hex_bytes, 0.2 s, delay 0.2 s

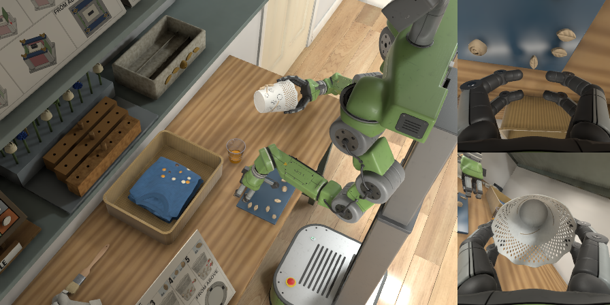R 273 1445 1432, -89 -14 -43, -25 -66 71, 112, tips 18 -65 147, 18 64 147, -18 64 147, -18 -62 147. L 102 1569 1062, -32 94 12, -35 0 -94, 32, tips 18 25 130, 18 -24 131, -18 -24 130, -18 24 131. Base. Camera 1606, 2 78 62, 100 -3 0

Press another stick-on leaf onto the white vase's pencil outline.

8008008008008008003B18008008008008008008008008008008008008037FE811800800800C2B8007D27FB8008218018008218018007E2801800800800
